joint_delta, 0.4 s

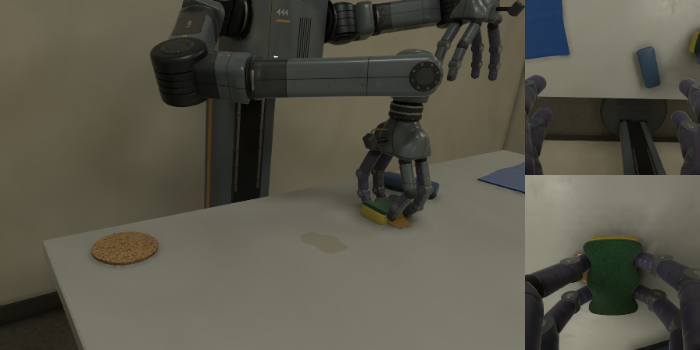R joints 62 38 -66 90 -111 96 49, 599 -94 25, -1 0 -100, -100 5 1, 43, tips 22 -29 176, 22 33 176, -22 32 176, -22 -31 176. L joints 109 59 -92 103 -77 102 -45, 534 198 281, 0 0 -100, 0 -100 0, 151, tips 22 88 176, 22 -88 176, -22 -88 176, -22 88 176. Torso joints 526. Camera 1080 -764 333, -77 56 -32, 57 82 6

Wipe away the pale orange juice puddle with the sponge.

R520467501410493488446485t500503499i500493499m500493499r500504499 L500499500499501500500500
